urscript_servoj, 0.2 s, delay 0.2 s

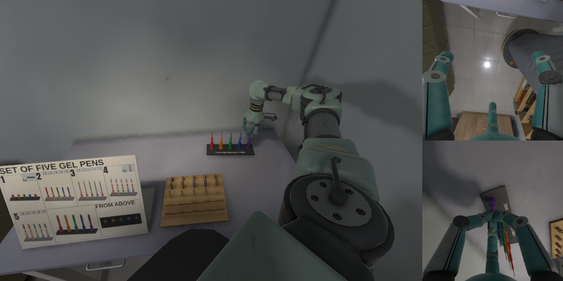R joints 81 76 -98 59 122 -87 -78, 408 -672 115, 0 -1 -100, 6 100 -1, 3, tips 0 -10 146, 8 4 146, -8 4 146. L joints 110 58 -81 126 -114 131 -67, 359 268 369, 0 1 -100, 0 -100 -1, 142, tips 0 82 147, 71 -41 147, -71 -41 147. Torso joints 377. Base. Head -45 42. Camera 83 -59 668, 52 -52 -67, -71 -71 0
servoj([1.4066, 1.3208, -1.7171, 1.0365, 2.1346, -1.5229, -1.3668]) # right
rq_move(250) # right
set_thumb([0.000, -0.010, 0.146]) # right
set_index([0.008, 0.004, 0.146]) # right
set_middle([-0.008, 0.004, 0.146]) # right
servoj([1.9157, 1.0172, -1.4212, 2.1969, -1.9937, 2.2881, -1.1647]) # left
rq_move(0) # left
set_thumb([0.000, 0.082, 0.147]) # left
set_index([0.071, -0.041, 0.147]) # left
set_middle([-0.071, -0.041, 0.147]) # left
set_torso([0.377])
set_base([0.000, 0.000, 0.0000])
set_head([-0.7828, 0.7342])

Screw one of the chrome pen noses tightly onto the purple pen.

servoj([1.4711, 1.3075, -1.8257, 1.0240, 2.1635, -1.4918, -0.2495]) # right
rq_move(254) # right
set_thumb([0.000, 0.004, 0.137]) # right
set_index([-0.007, -0.006, 0.137]) # right
set_middle([0.008, -0.007, 0.135]) # right
servoj([1.9159, 1.0159, -1.4212, 2.1962, -1.9937, 2.2884, -1.1642]) # left
set_base([0.000, 0.000, 0.0002])
